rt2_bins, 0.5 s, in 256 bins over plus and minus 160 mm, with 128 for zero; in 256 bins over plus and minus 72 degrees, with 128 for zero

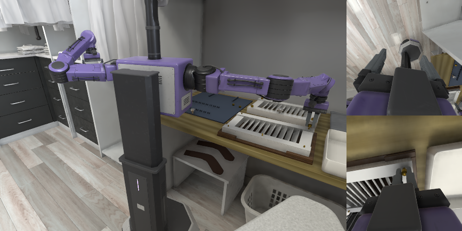R 351 -723 82, 0 0 -100, -17 -99 0, 16. L 147 535 290, 0 0 -100, 77 -64 0, 94. Base. Camera -744 -513 528, 81 43 -40, 46 -89 -2

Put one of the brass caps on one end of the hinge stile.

0 128 129 120 128 128 128 254 128 128 128 128 128 128 0 128 128 128
